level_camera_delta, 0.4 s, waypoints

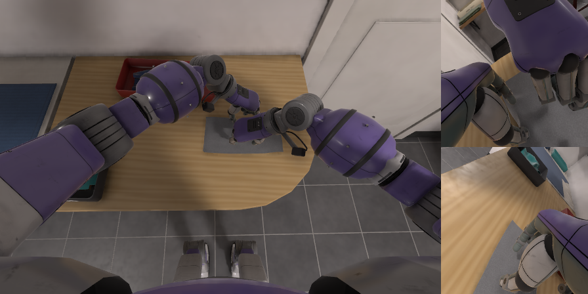R 73 586 276, 1 98 18, -100 1 0, 27, tips 15 18 125, 15 76 125, 6 43 74, -10 40 66. L 73 587 355, 0 100 -2, -100 0 0, 26, tips 15 -19 124, 15 -76 125, 6 -43 75, -10 -40 66. Base. Head 0 66. Camera 640, 0 91 41, 100 0 0

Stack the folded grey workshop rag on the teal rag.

R500537507500501502499t500500500i500500500m500500500r500500500 L500535505498500498499t500500500i500500500m500500500r500500500 B500500500 E500499
